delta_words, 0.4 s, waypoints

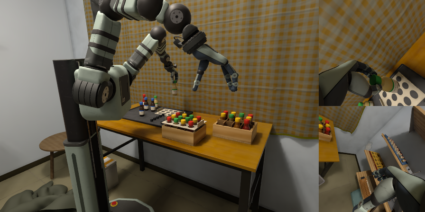R 144 93 507, 0 100 0, 99 0 -10, 81, tips 13 -10 103, 18 89 104, 3 90 105, -11 90 102. L 105 201 1409, 1 100 0, -59 1 -81, 20, tips 13 -22 104, 20 -55 105, 5 -55 105, -8 -36 47. Base. Camera 472, -1 27 96, 100 4 0

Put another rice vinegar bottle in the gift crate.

R right 0 L right 102 down 3 near 108 cw 13 close 14t501488497i499507498m500506498r500500500 B500500500
